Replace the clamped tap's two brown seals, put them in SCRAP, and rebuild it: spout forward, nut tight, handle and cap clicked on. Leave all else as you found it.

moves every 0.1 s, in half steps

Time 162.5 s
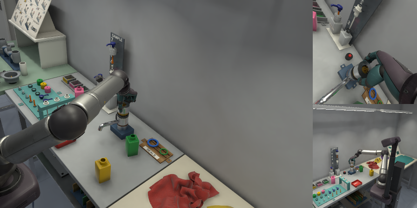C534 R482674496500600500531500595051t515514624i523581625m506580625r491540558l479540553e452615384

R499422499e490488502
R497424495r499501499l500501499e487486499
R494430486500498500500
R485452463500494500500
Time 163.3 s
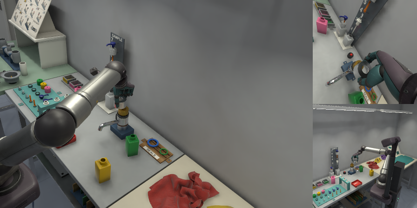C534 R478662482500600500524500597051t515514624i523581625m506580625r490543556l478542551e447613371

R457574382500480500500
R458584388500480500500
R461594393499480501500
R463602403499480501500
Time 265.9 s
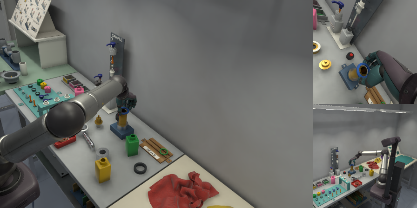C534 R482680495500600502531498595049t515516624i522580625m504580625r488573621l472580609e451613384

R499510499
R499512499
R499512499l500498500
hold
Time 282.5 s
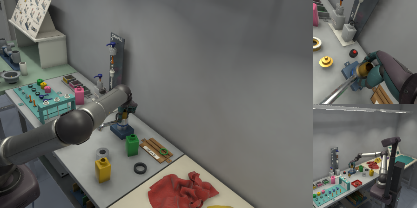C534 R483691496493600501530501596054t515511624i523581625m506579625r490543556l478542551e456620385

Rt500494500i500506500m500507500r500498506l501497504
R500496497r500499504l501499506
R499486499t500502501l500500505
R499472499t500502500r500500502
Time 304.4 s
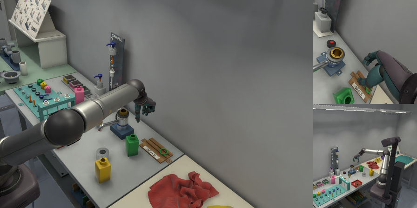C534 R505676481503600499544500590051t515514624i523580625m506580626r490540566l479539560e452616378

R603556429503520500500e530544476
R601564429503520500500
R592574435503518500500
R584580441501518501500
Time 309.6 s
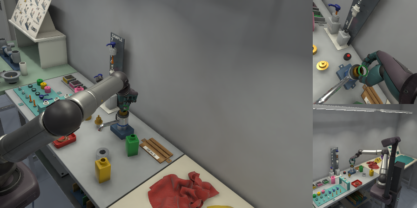C534 R483675495501600502532498595034t515522624i524571625m506571625r490543556l478542551e449612383

R486512506
hold
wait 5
R500498497
hold
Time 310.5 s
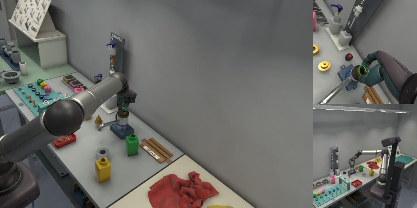C534 R482677496501600502531498595034t515522624i524571625m506571625r490543556l478542551e449612384

hold
hold
R500502497t501518496i499491498m500491498
R498506496t502522494i499489497m500489497
R498510496t502523494
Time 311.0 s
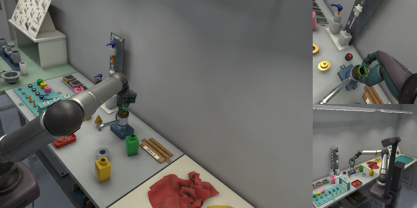C534 R482677496501600502531498595034t515522624i524570625m506571625r490543556l478542551e449612384

R498510496
R499510499
R499510499
R499510499
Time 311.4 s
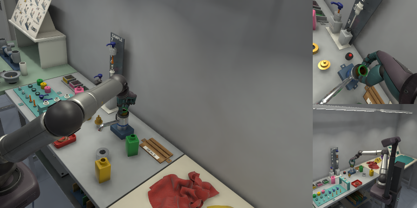C534 R482679495501600502531497595033t515522624i524570625m507571625r490543556l478542551e450612384

R499508499
R499506499
R499506499
hold
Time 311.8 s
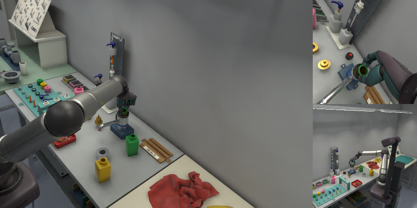C534 R482680495501600502531497595033t515522624i524570625m507571625r490543556l478542551e450613384

R499506499
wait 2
R499502499t501512498i499495499m500494499
R499500499t500499500i500500501m500499500
Rt500498500i500502500m500502500
Rt500496500i500504500m500504500
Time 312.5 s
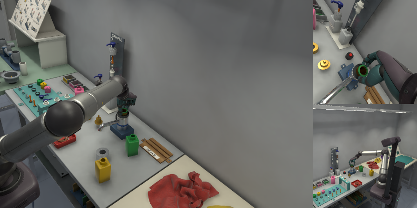C534 R482680496501600502531497595038t515519624i524572625m507572625r490543556l478542551e450613384

Rt500494500i500507500m500508500r500499502l500499501
Ri500507500r500496504l501498505
Rt500497500i500504500m500504500r500499505l500499503
Rr500499503l501498505
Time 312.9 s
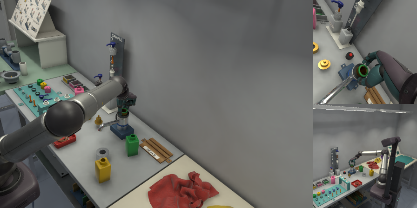C534 R482680495501600502531498595050t515514624i524579625m507579626r490541560l478540555e450613384

Rr500501504l500499504
R499496499t500506500i499495500m500494500r500499506l501499505
R499488499
R496476499500498500500
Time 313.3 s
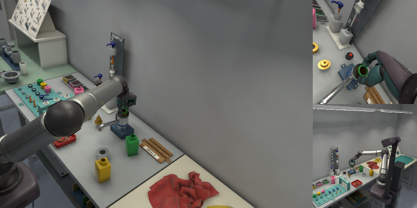C534 R482680495501600502531497595040t515519624i523575625m507574626r490540566l479539560e450612384

R486464501500494500500t500506499i500497500m500497499r500500499l500500499
R472456505500490500500t501514497i500494499m499494498r500500497l500500497e498500496
R445466510499484501500t499500500i501500500m499500500r499500500l500500499
R420482515497478500500t500496501i500501500m500502501r500500501l500500501
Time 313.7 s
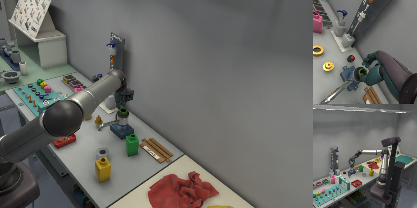C534 R477674496500600502525498597030t515526623i524571625m506571625r490540565l479539558e449612383

R399510520497474500500
R389532522497472500500
R394554521499472501500t500499500
R403566519499472501500e520518520
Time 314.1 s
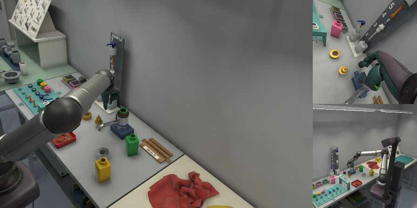C534 R460679500500600501510499599037t515521624i523573625m506573626r490540566l478539560e449611385

R424570513499474501500e525524520
R447566509500478500500e527528518
R469554505500484500500e522524514
R484540500500490500500e519520509
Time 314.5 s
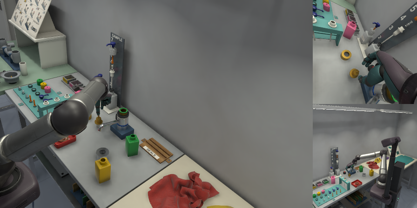C534 R452689502500600500499500600037t515521624i523573625m506573626r490540566l478539560e452615388

R493524499
hold
hold
hold
hold
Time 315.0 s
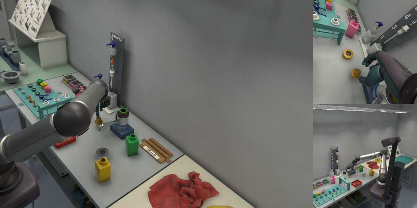C534 R451692502500600500497500600037t515521624i523573625m506573626r490540566l478539560e454616389

R499510499
R499522499
R499540499
R499548499t500505500i500496500m500494500
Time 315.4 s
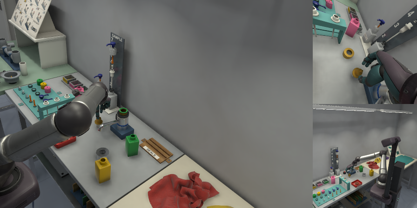C534 R451696502500600500497500600037t515521624i523573625m506573626r490540566l478539560e454617390

R499548499
R497542497t500505500i500496500m500494499
R499528499t500504500i500496500m500494499
Rt500504500i500496500m500495500
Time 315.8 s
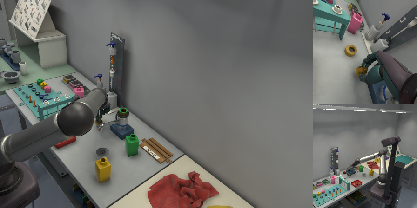C534 R451703502500600500497500600024t515527624i523567625m506565625r490540566l478539560e456618392

Rt500504500i500496500m500496500
Rt500499500i500496500m500501500
Ri500496500m500501500
Ri500496500
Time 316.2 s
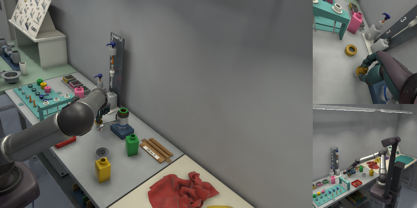C534 R451703502500600500497500600023t515526625i524563625m506565625r490540566l478539560e456618392

Rt500510498i500497499m500495499r500500499l501500499
Rt501517496i499496498m500492497r500500497l501500497
Rt501514497m500494498
Rt501514496i499494498m499494497r500500497l501500497
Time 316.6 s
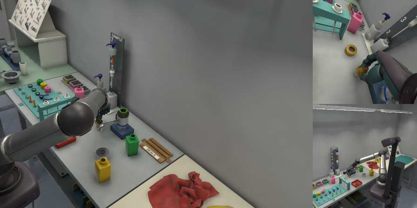C534 R451703502500600500497500600019t515529624i523563625m507563625r490540563l479539557e456618392

Rt501516495i499492498m499492497r500500497l501500498
Rt501517495l500500498
R499490499r500500497l500500498
R499478499500502500500l500500498
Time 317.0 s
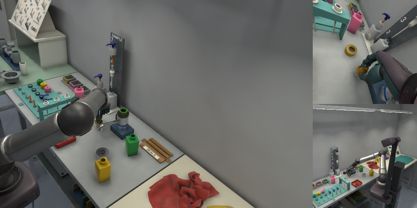C534 R451703502500600500497500600018t515530624i524563625m506563625r490540560l479539555e456618392

R503454497500506500500r500501497l500501498e487486488
R508424497500512500500e475472483
R518396495500518500500e466462475
R529378494500522500500t502519494i498490497m500490496r500501498l500501498e459456474
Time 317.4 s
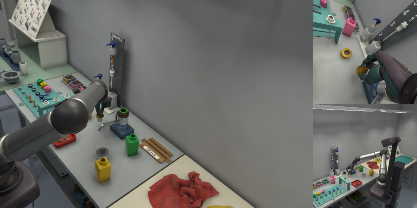C534 R453690501500600500504500600018t515530624i524563625m506563625r490541558l479540553e452615389

R545372489500524500500t502521493i498489496m500489495e462460474
R563376486500526500500t502524492i498488496m500488495r499501499e467470476
R584388481500526500500r499502499l500501500
R599404478500524500500m499489495l500501500
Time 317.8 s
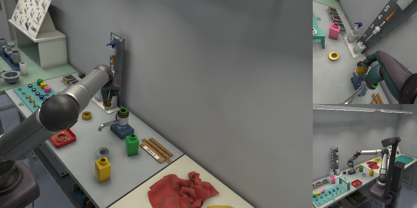C534 R462673500500600500516500599018t515530624i523563625m507563625r490542556l478541551e447609385

R605426478500522500500t502524491
R599454478500520500500
R581482481500516500500
R556504485500512500500
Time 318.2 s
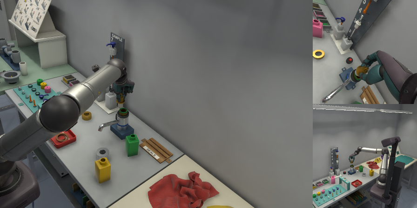C534 R479664496499600500528500596017t515530624i523563625m506563625r490543556l478542551e447609385

R532512491500508500500
R514510496
hold
hold
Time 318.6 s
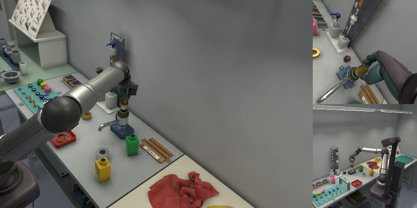C534 R482666496499600500531500595017t515530624i523563625m506563625r490543556l478542551e448610385

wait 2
R499500499
R497504500
R497508500
R496512499
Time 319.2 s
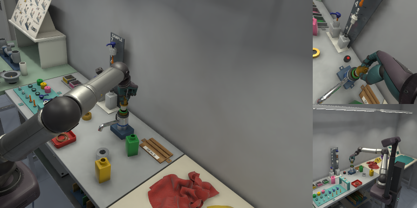C534 R482667496500600500531500595017t515530624i523563625m506563625r490543556l478542551e448610385

R497512497
R499512499
R499512499
R499512499e506506500
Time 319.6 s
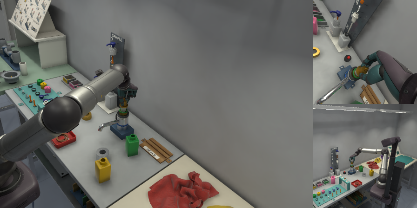C534 R482669496500600500531500595017t515530624i523563625m506563625r490543556l478542551e448610385

R499512499e506506500
R499512499e506506500
R499512499e504504501
R499512499e504504501
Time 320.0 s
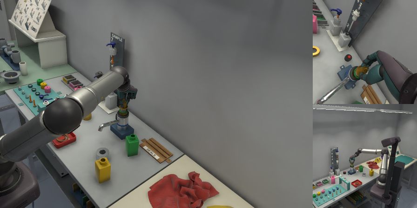C534 R482671496499600500531500595017t515530624i523563625m506563625r490543556l478542551e449611385

R499510499t501523492e503502500
R499510499e503502500
R499510499e503502500
R499512499e504504501
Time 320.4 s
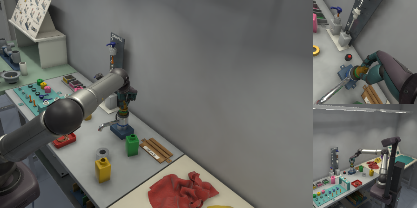C534 R482673496500600500531500595017t515530624i523563625m506563625r490543556l478542551e449612385

R499512499e504504501
R499512499e501502501
R499510499e501502501
Re501502501
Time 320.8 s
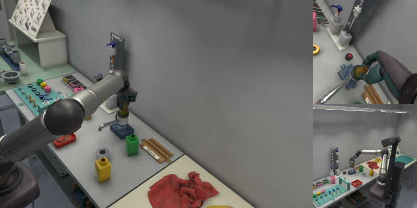C534 R482675496500600500531500595018t515530624i523563625m506563625r490543556l478542551e450612385

hold
R499498499
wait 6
R497502497
R497508497
R497512497
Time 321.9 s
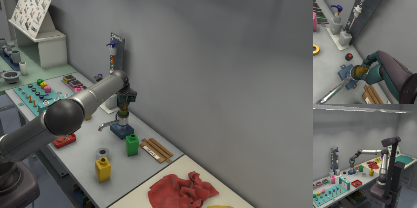C534 R482675496500600500531500595017t515530624i523563625m506563625r490543556l478542551e450612385

R499514499
R499514499
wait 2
R499506499t501518494i499491497m500492497
R499502499t500506498i500497499m500497499
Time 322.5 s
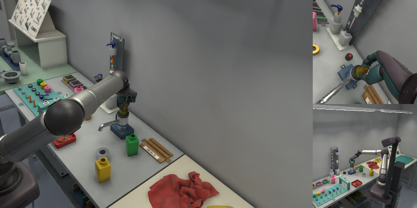C534 R482676496500600501531500595017t515530624i523562625m506563624r490543556l478542551e450612385

R499500499t500499500i500501500m500501500
Rt500497500i500503500m500503500
Rt500496500i500505500m500505500
Rt501493500i500509500m500508500r500498504l501498503
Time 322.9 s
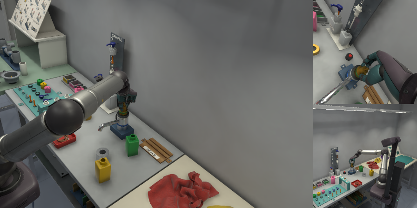C534 R482676496499600500531500595024t514526624i524565625m506566625r490543556l478542551e450612385

Ri500506500r500499504l500499503
Rt500497500r500498507l500499504
Rr500500504l500499502
R499496499t500494500i500506500m501506500r500500504l501498504
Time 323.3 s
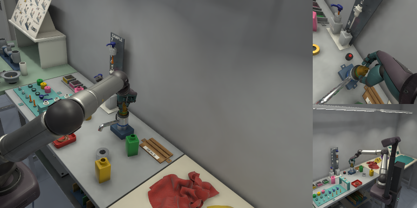C534 R482676496500600500531500595035t515521624i524571625m506572625r490541562l478540555e450612385

R499486499t500487500i500513500m501513500r500500502
R499470499r500500502l501499503
R499446499r500500502
R496430499r500500501l500500502
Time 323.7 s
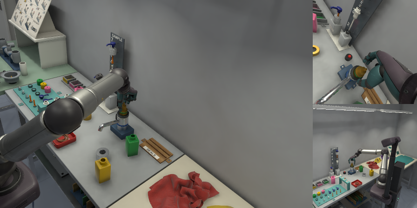C534 R482672496500600500531500595060t515509624i524584625m507585625r490541565l479539558e449611385

R482430505500498500500r500499501
R464442514500494500500
R431466530500488500500e487486515
R402490541500484500500e489486522
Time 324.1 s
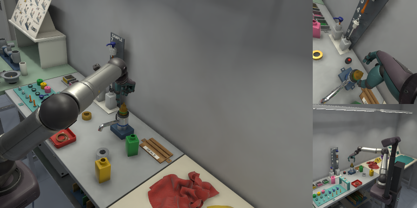C534 R478662498500600500528500596061t515508624i524584625m507585625r490540566l478539560e446608386

R381518550500482500500e489486530
R373534553500480500500e489488536
R373552553500480500500e493492544
R377564551500480500500e496496550
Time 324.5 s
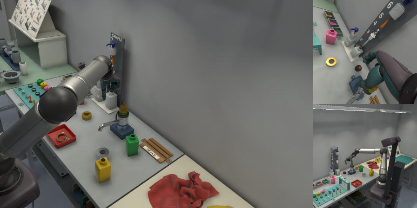C534 R458667506500600500518500598061t515508624i524584625m507585625r490540566l478539560e444606391

R384576549500480500500e499502555
R392588546500480500500e505508561
R406602540501480499500e511516563
R420612533501480499500
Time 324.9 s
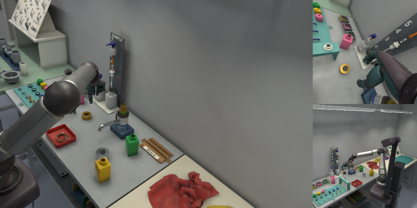C534 R440681514500600499507501600061t515508624i524584625m507585625r490540566l478539560e444607401

R440612522501482501500
R461602514501484501500
R479580506
R492558501
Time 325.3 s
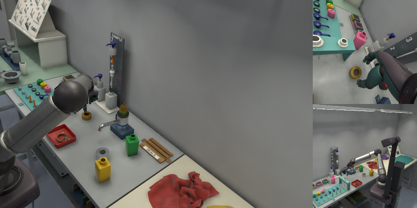C534 R433698518500600500498500600061t515508624i524584625m507585625r490540566l478539560e447611409

R496534499500498500500
hold
hold
hold
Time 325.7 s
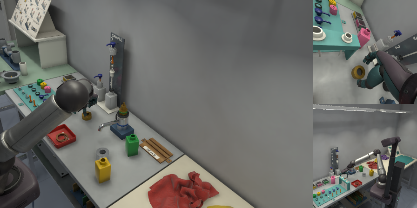C534 R432702518500600500497500600061t515508624i524584625m507585625r490540566l478539560e448612411

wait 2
R500508497
R500518497
R499532499
R499540499t500506500i500494500m500495500
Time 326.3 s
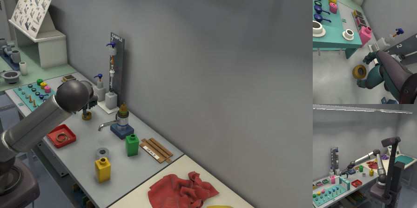C534 R432706518500600500497500600061t515508624i524584625m507585625r490540566l478539560e448613412

R499542499
R499536499t500506500i500494500e507512517
R499522499t500504500i500495500m500496500
Rt500504500i500495500m500496500
